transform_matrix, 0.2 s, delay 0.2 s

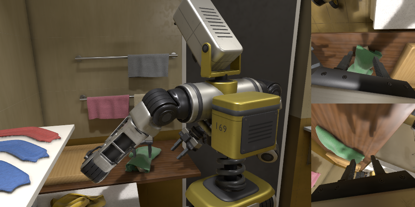R 332 4 93, 33 60 -73, -89 -8 -46, 45. L 364 168 108, 18 -10 -98, 49 87 0, 60. Base. Camera -529 501 571, 89 -41 -23, -42 -91 -3
right matrix: 0.331 -0.886 0.325 0.332 -0.797 -0.078 0.599 0.004 -0.505 -0.458 -0.732 0.093; gripper: 0.045
left matrix: -0.850 0.493 0.183 0.364 0.483 0.870 -0.101 0.168 -0.209 0.002 -0.978 0.108; gripper: 0.060
base: 0.000 0.000 0.000

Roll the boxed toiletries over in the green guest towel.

right matrix: 0.392 -0.868 0.306 0.354 -0.811 -0.170 0.560 0.000 -0.434 -0.468 -0.770 0.099; gripper: 0.049
left matrix: -0.848 0.501 0.174 0.367 0.490 0.865 -0.104 0.170 -0.202 -0.003 -0.979 0.108
